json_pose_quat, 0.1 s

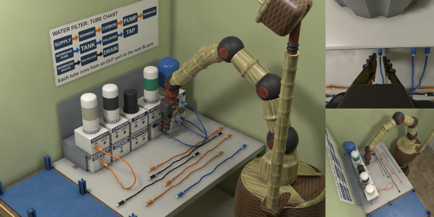R 683 -87 67, 17 -2 -99, -13 -99 0, 20. Camera -545 1661 1418, 50 -70 -50, -81 -58 0
{"arm": {"position": [0.683, -0.087, 0.067], "rotation": [0.006, 0.994, -0.066, 0.086], "gripper": 0.020}}

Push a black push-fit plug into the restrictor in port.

{"arm": {"position": [0.657, -0.054, 0.091], "rotation": [-0.001, 0.996, 0.012, 0.086]}}
